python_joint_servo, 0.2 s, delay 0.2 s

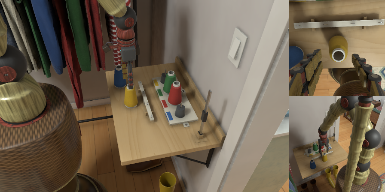R joints -6 -2 35 113 2 33 14, 459 66 145, 1 0 -100, -15 -99 0, 62. Torso joints 245. Base. Camera 221 -722 786, 27 69 -67, 93 -37 0
arm.servo_j([-0.111, -0.033, 0.612, 1.968, 0.028, 0.573, 0.239])
arm.gripper.move(0.062)
torso.move(0.245)
base.move(0.000, 0.000, 0.000)

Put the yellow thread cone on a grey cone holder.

arm.servo_j([-0.101, 0.036, 0.666, 1.946, 0.033, 0.473, 0.224])
